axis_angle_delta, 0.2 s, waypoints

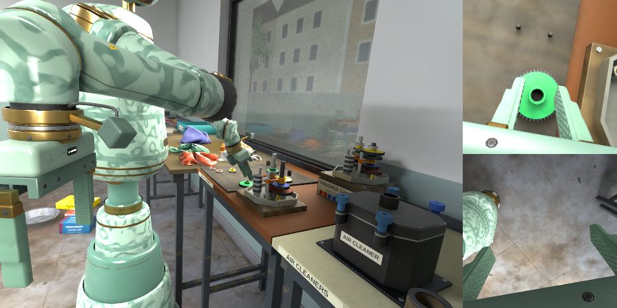R 141 -580 165, 0 0 -100, 0 -100 0, 110. L 447 107 43, 46 19 -87, 38 -93 0, 35. Base. Camera 322 -858 338, 5 98 -21, 100 -4 6

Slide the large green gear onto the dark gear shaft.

right position: 0.0 0.0 -0.1
left position: 0.0 0.0 -0.8; rotation: -0.11 0.28 -0.95 0.5
base: 0.0 0.0 -0.1
